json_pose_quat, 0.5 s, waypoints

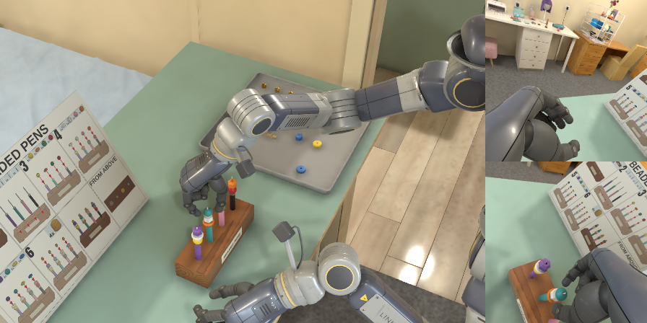R 566 -36 142, -12 1 -99, 96 25 -11, 15, tips 15 25 125, 15 67 126, 7 43 71, -10 40 64, -21 39 58. L 526 191 160, 73 -37 -57, -45 -89 0, 25, tips 15 -27 124, 21 -66 125, 4 -67 125, -12 -67 122, -27 -69 109. Base. Camera 393 808 1111, 9 -71 -70, -99 -12 0
{"right": {"position": [0.566, -0.036, 0.142], "rotation": [0.050, -0.610, -0.790, 0.032], "gripper": 0.015, "thumb": [0.015, 0.025, 0.125], "index": [0.015, 0.067, 0.126], "middle": [0.007, 0.043, 0.071], "ring": [-0.010, 0.040, 0.064], "little": [-0.021, 0.039, 0.058]}, "left": {"position": [0.526, 0.191, 0.160], "rotation": [0.109, 0.862, -0.206, 0.450], "gripper": 0.025, "thumb": [0.015, -0.027, 0.124], "index": [0.021, -0.066, 0.125], "middle": [0.004, -0.067, 0.125], "ring": [-0.012, -0.067, 0.122], "little": [-0.027, -0.069, 0.109]}, "base": [0.000, 0.000, 0.000]}

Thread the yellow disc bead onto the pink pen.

{"right": {"position": [0.566, -0.036, 0.173], "gripper": 0.014, "thumb": [0.015, 0.026, 0.125], "middle": [0.006, 0.044, 0.074], "ring": [-0.010, 0.040, 0.066], "little": [-0.021, 0.039, 0.059]}, "left": {"rotation": [0.108, 0.862, -0.206, 0.450], "index": [0.021, -0.067, 0.125]}}
